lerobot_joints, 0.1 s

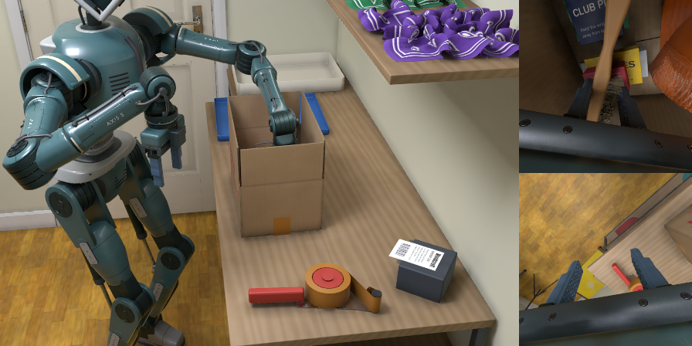R joints 81 62 -57 109 94 -115 46, 410 -312 1129, 1 0 -100, -1 100 0, 70. L joints 80 16 -100 68 82 -63 59, 569 46 884, 17 -13 -98, -5 99 -14, 35. Torso joints 447. Base. Camera 1046 -1283 1828, -34 78 -53, 92 39 -1
{"right_j1.pos": 81.0, "right_j2.pos": 62.3, "right_j3.pos": -56.9, "right_j4.pos": 109.2, "right_j5.pos": 94.3, "right_j6.pos": -114.8, "right_j7.pos": 45.9, "right_grip.pos": 63, "left_j1.pos": 80.5, "left_j2.pos": 15.9, "left_j3.pos": -100.5, "left_j4.pos": 68.5, "left_j5.pos": 82.3, "left_j6.pos": -62.7, "left_j7.pos": 58.7, "left_grip.pos": 32, "t1.pos": 447.2, "forward.pos": 0.0, "left.pos": 0.0, "turn_left.pos": 0.0}

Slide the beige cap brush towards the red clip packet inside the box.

{"right_j1.pos": 81.0, "right_j2.pos": 62.2, "right_j3.pos": -56.9, "right_j4.pos": 109.2, "right_j5.pos": 94.3, "right_j6.pos": -114.8, "right_j7.pos": 45.9, "right_grip.pos": 63, "left_j1.pos": 80.5, "left_j2.pos": 15.9, "left_j3.pos": -100.4, "left_j4.pos": 68.3, "left_j5.pos": 82.3, "left_j6.pos": -62.8, "left_j7.pos": 58.5, "left_grip.pos": 45, "t1.pos": 447.1, "forward.pos": 0.1, "left.pos": 0.0, "turn_left.pos": 0.0}
